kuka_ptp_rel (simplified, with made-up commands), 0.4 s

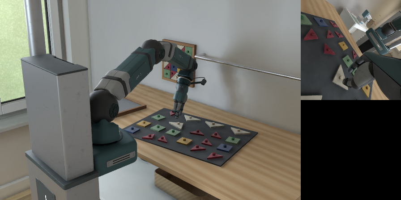R joints -18 63 54 100 170, 578 157 64, -3 9 -99, -90 -43 -1, 13, tips 15 27 125, 15 66 125, 6 43 75. Torso joints 572. Base. Camera -555 -965 710, 61 71 -34, 76 -65 0

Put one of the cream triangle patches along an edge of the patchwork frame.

PTP_REL {A1 -0.09, A2 1.28, A3 0.08, A4 -1.36, A5 0.08}
GRIP(12.4)
